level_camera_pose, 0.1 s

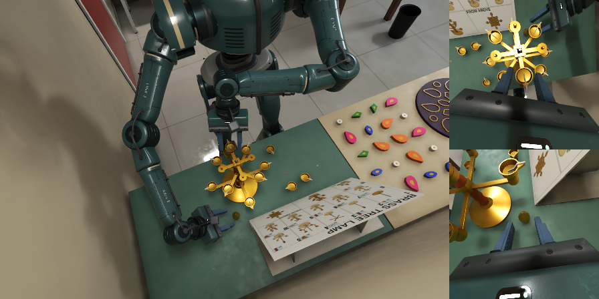R -70 853 160, 63 71 32, 45 0 -89, 43. L -44 666 345, -1 93 -38, -100 0 2, 44. Base. Camera 913, -8 89 45, 100 9 0
R482713290563571532545500411043 L489667336499593462400500502044 B500500500

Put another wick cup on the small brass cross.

L489663340
